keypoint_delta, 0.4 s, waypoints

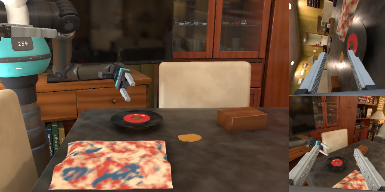R -231 16 613, 62 7 78, 78 8 -62, 80. L -53 236 957, 27 17 -95, -30 95 9, 50. Camera 334, 0 26 97, 100 0 0

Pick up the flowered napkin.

R500500500 L513479427469509500522523507
